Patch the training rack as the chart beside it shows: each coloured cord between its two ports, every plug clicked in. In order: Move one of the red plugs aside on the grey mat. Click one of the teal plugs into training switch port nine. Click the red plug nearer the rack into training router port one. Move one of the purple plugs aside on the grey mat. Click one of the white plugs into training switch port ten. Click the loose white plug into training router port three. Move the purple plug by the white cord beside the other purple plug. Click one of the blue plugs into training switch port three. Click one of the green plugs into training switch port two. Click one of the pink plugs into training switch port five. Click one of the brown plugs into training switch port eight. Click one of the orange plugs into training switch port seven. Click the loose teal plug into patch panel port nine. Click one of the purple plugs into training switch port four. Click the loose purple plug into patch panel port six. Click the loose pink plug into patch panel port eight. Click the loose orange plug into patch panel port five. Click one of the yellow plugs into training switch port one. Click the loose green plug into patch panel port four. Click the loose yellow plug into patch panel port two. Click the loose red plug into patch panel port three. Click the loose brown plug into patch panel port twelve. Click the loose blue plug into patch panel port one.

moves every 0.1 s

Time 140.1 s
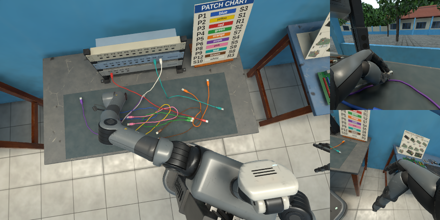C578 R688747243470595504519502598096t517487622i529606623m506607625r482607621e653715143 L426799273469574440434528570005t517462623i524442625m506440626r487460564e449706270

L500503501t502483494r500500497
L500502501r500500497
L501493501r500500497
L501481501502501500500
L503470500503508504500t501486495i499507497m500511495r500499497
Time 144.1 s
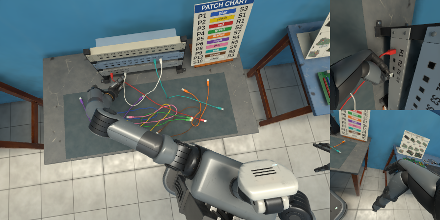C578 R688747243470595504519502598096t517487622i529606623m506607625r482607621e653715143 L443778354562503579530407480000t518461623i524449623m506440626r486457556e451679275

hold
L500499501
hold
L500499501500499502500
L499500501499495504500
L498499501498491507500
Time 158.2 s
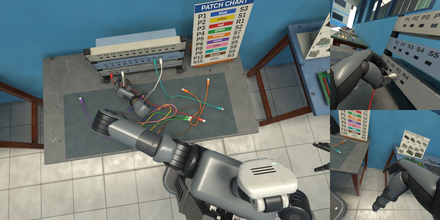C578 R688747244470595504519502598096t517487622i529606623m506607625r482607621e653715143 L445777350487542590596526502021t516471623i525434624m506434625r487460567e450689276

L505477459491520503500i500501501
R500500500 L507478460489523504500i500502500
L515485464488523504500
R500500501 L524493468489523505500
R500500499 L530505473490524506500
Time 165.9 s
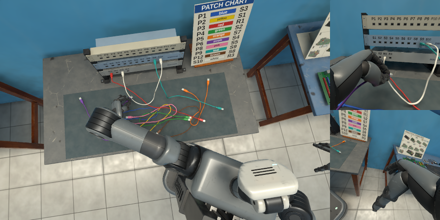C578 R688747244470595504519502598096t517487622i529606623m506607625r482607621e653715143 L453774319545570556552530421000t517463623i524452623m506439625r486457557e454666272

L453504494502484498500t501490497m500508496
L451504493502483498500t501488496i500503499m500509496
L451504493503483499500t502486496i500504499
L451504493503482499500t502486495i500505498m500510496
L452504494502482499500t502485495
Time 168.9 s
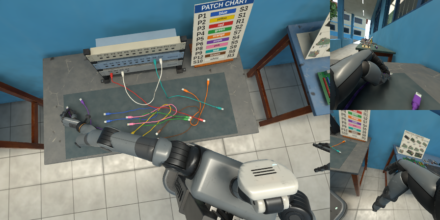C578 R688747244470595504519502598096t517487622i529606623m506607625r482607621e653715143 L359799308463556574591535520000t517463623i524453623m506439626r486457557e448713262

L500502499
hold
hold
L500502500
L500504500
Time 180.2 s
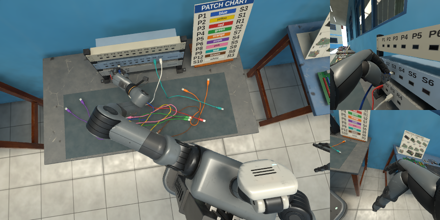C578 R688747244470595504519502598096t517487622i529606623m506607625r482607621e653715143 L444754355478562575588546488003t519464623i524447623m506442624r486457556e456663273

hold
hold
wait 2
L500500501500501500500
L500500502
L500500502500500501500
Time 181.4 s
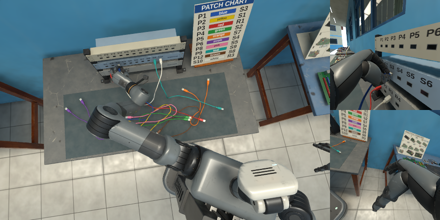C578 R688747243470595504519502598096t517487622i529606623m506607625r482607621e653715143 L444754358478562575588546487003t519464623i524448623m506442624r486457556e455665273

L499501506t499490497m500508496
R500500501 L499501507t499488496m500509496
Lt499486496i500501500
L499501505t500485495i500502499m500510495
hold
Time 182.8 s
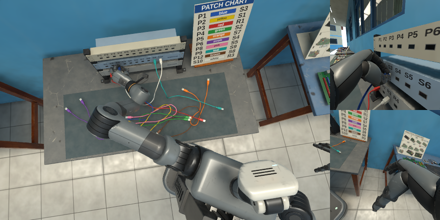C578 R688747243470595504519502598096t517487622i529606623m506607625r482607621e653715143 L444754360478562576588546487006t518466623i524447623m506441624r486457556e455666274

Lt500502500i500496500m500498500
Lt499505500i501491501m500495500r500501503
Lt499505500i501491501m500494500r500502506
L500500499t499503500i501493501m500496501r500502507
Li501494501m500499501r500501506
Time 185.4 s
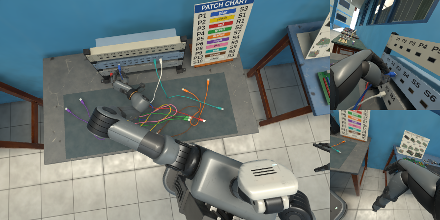C578 R688747244470595504519502598096t517487622i529606623m506607625r482607621e653715143 L444756353484539591596526506005t517466624i524445625m506444625r487459566e453671274

Lt500495500i499507499m500505500
L500500501t500495500i500502499m500505500
Lt500494500m500506500
L500501502t501497499i500503499m500501499
L499500504t502491497i499508498m500504498r500500499
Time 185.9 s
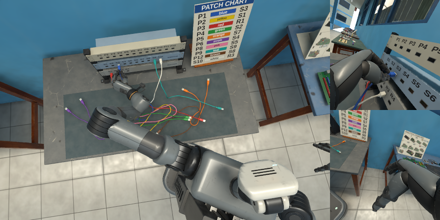C578 R688747243470595504519502598096t517487622i529606623m506607625r482607621e653715143 L444756353484539591596526506000t516463624i524447625m506449626r487459566e453671274

L498500506t502491497
L499500507m500504498r500500498
L499501509
L498501512
L497502515r500500499
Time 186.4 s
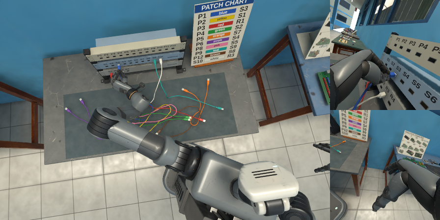C578 R688747243470595504519502598096t517487622i529606623m506607625r482607621e653715143 L443756353483539590596526506000t515463624i524451624m506450624r487459564e453672274

L498502517
R499500503 L500503518500501499500
L502503519
L503503518
L502503515
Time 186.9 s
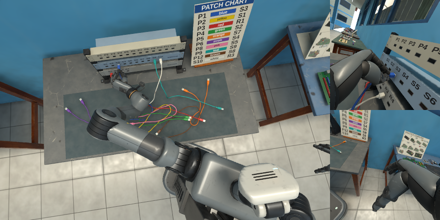C578 R688747242470595504519501598096t517487622i529606623m506607625r482607621e653715143 L444756355484539591596526506000t514463624i524452624m506450624r487459564e453673274

R500500505 L499503509
L498502507
R499500503 L498502507
R499500504 L498502507
R499500504 L499502507
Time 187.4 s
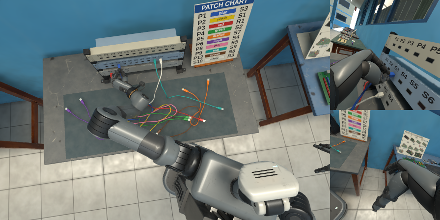C578 R688747243470595504519502598096t517487622i529606623m506607625r482607621e653715142 L444756355484539591597525506000t514463624i524452624m506450624r487459564e453672274

L499502507500500500500
R499500503
R499500503
L498502506t503494498i500499500m500499499
Lt502502500i501491502m500491501r500500502
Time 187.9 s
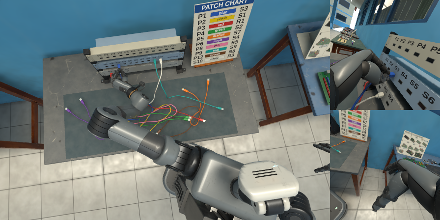C578 R688747243470595504519502598096t517487622i529606623m506607625r482607621e653715143 L444756355484539591597526506000t515463624i524452624m506450624r487459564e453672274

L499501505t502508500i501485501m500486501r500500503
L499500503t502509500i501487500m500486501
L500498497t501507500i502482499
L502495487500501500500t500503500i501487499
L505487471498508500500i500495500
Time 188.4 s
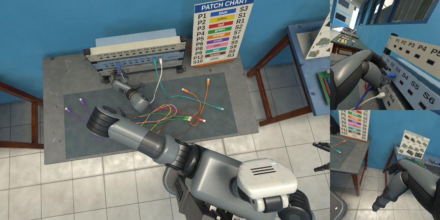C578 R688747244470595504519502598096t517487622i529606623m506607625r482607621e653715143 L444754351486539591597525504021t517472624i525433624m506435625r487459567e454669274

L507480459496517501500i500501501
L512480454495523502500
L519486457495526502500
L529498466494527502500
L538509474494528503500
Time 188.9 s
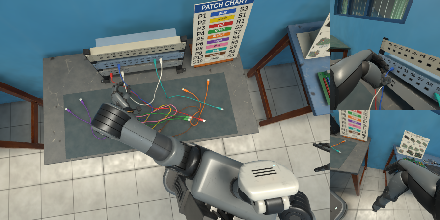C578 R688747244470595504519502598096t517487622i529606623m506607625r482607621e653715143 L456747330523548585588527461021t517472624i525435625m506435625r487459567e465649272

L543515479495528504500
L545517481495528504500
R500500499 L546518483495528504500
L547518484496528505500
L547518484497528505500
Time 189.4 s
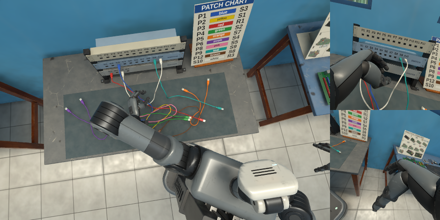C578 R688747244470595504519502598096t517487622i529606623m506607625r482607621e653715143 L482756319556557560555528422021t517472624i525435625m506435625r487459567e463653274

L546518485497528505500
L547518485497528506500
L547518485498528506500
L547518485499528506500
L547517485500527507500
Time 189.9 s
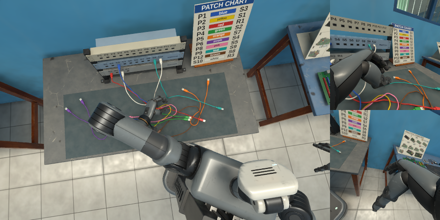C578 R688747244470595504519502598096t517487622i529606623m506607625r482607621e653715143 L508766310572565525507529404021t517472624i525435625m506435625r487459567e459660275

L547518485500527507500
L547521486500528506500
L542527488501527506500
L535532491502525506500
L522533495502519505500
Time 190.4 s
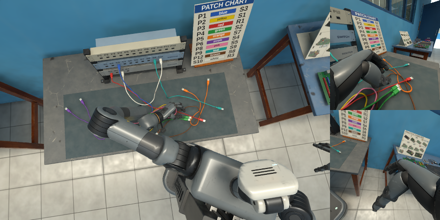C578 R688747244470595504519502598096t517487622i529606623m506607625r482607621e653715143 L530780302569572492459529413021t517472624i525435625m506435625r487459567e452674274

L510530499501510503500
L503521500500504502500
L501511500
L500504500
hold
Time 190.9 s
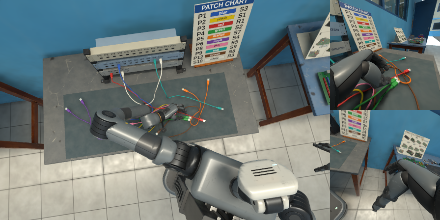C578 R688747244470595504519502598096t517487622i529606623m506607625r482607621e653715143 L531788302567573488454529416021t517472624i525435625m506435625r487459567e450685274

L500500500
hold
L500501500t500497500i500502500m500503500
L497504501499499500500t500495500i500505500m500505500
L493508501498498501500t500495500m500505500
L491513502498497501500t500499500i500501500m500501500
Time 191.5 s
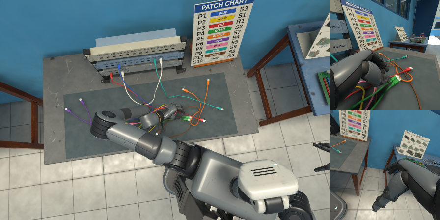C578 R688747244470595504519502598096t517487622i529606623m506607625r482607621e653715143 L529791302567574488455527415011t517467624i525439625m506439625r487459567e450686274

L490518502498497502500t501491497i500504498m500504498r500500499
L493518501498498502500t500499500i500502500m500502500r500501500
L497515501499499501500t501494498i500503499m500503499
L499510501t502485495i499507498m500507497r500500498
L500506500500499500500t500502501i500500501m500500501r500499500
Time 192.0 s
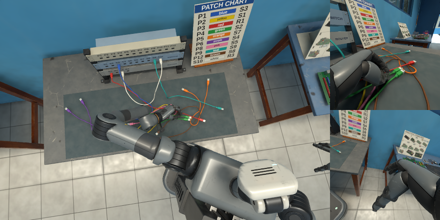C578 R688747244470595504519502598096t517487622i529606623m506607625r482607621e653715143 L527799303566574488457524413000t518456620i524444623m506445622r487460565e449693273

L500503500t500499500i500500501m500501500
Lt499508503i500498501m500497502
Lt499506502m500496502r500500501
Lt499505501m500496502
Lm500495502
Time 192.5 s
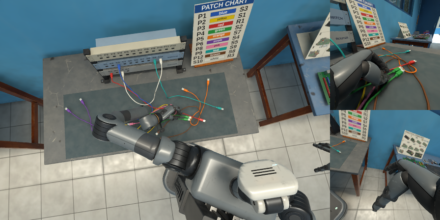C578 R688747243470595504519502598096t517487622i529606623m506607625r482607621e653715143 L527799302566574489457524413005t517464623i524442625m506444623r487459567e449693272

hold
Lm500495503
Lt500503501i500497500m500492503
L500501500504500500500t500505500i500495500m500489502e501502501
L501502499507500499500m500488502
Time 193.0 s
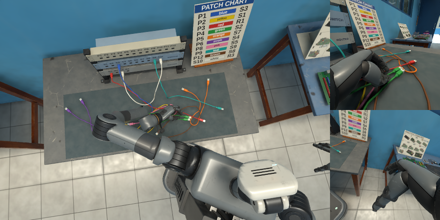C578 R688747243470595504519502598096t517487622i529606623m506607625r482607621e653715143 L527799302566575491457528414012t518466623i525439625m506436625r487459567e449693273

L502502498505500499500t500505500
L504502497501500500500t499505501
L506502497498500500500t499506502m500499500
L509501497497500500500t499507502m500501500
L511502497497500500500m500502499
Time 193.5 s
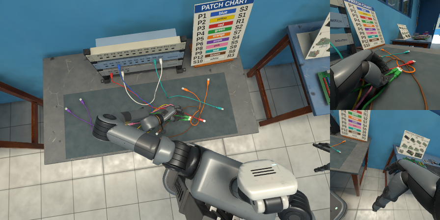C578 R688747244470595504519502598096t517487622i529606623m506607625r482607621e653715143 L529799301566575491458528414016t517467623i525437625m506432626r487459567e449694272

L512502498497500500500t499507502m500504499
L513502498t498508502m500504499
L514502498499500500500
L513503498m500502500
L513503499
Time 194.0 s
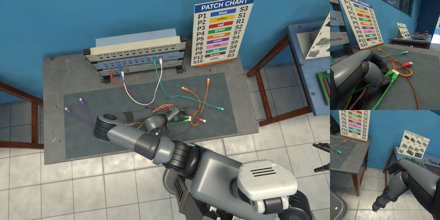C578 R688747243470595504519502598096t517487622i529606623m506607625r482607621e653715143 L535798301566574489457525413016t517469624i525437625m506437625r487459567e449696273

L512503499t499507501
R501500501 L510504498500500500500
L508504498
L507504499
Lm500499500
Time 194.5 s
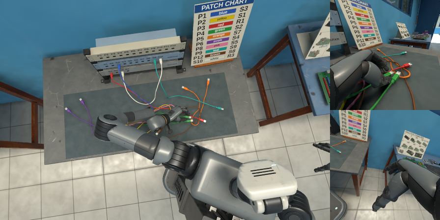C578 R688747243470595504519502598096t517487622i529606623m506607625r482607621e653715143 L537798301566575489457525413017t517470624i525437625m506438624r487459567e449698273

hold
hold
L504503498
L504501498t499505501
L503501497501500499500
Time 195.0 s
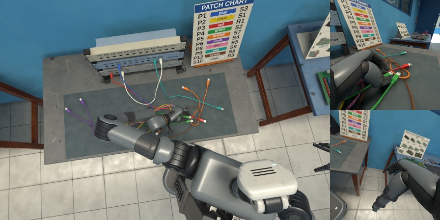C578 R688747244470595504519502598096t517487622i529606623m506607625r482607621e653715143 L538798300566575489457525413018t516471624i525437625m506437624r487459567e449698273

L502502496502500499500
L501502495t499504500
L501503495t499504500
L501504496
hold
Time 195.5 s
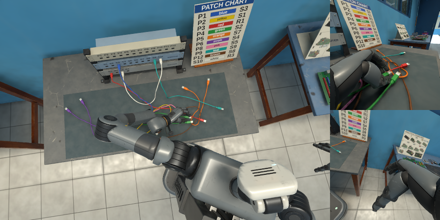C578 R688747243470595504519502598096t517487622i529606623m506607625r482607621e653715143 L538798299566574490457527414016t516469623i525437625m506436624r487459567e449699272

L501504498
L501504499t500506502
hold
L501504499m500501500
Lt499507502
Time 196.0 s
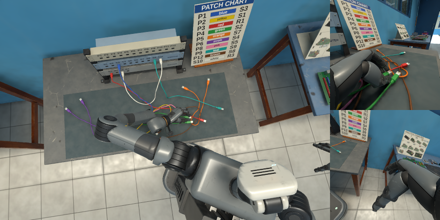C578 R688747244470595504519502598096t517487622i529606623m506607625r482607621e653715143 L538799299566574490457527414015t517468623i525437625m506436625r487459567e449699272

hold
Lt499502501i500503500m500503500
Lt499497501i500505500m500505500
L501504499t500497500i500505500m500505500
Lt499496500i499505500m500506500
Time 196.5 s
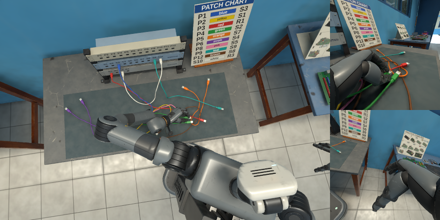C578 R688747243470595504519502598096t517487622i529606623m506607625r482607621e653715143 L538799299566574490457527414008t518465624i525442625m506440625r487459567e449699272

Lt499501500i499505500m500500499
L501504501i499506500m500500499
Li499507499
Li499508499
Lt499496499i500505498m500502499
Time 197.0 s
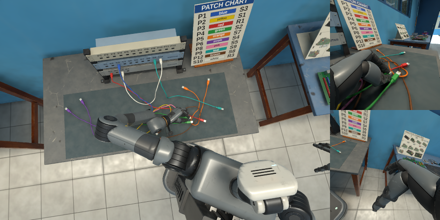C578 R688747243470595504519502598096t517487622i529606623m506607625r482607621e653715143 L538799299566574490457527414007t518466624i524446626m506440625r487459567e449699272

Lt500489497i499508497m500505498r500500497
Lt501483495i499511496m500508497
Lt501483494i499511496r500500497
Lt501483494r500500497
Li499511495m500508497r500500497
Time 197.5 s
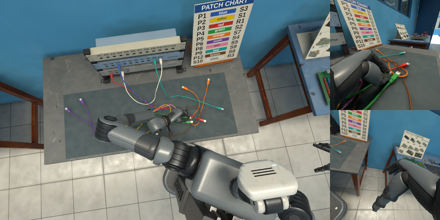C578 R688747243470595504519502598096t517487622i529606623m506607625r482607621e653715143 L538799299567574490457527414004t518464623i524446626m506441624r487459563e449699272

Lr500500497
L500502500
L500495500i499511496r500500497
L500485500
L500469501500495500500t501488496i499508497m500506498r500499497
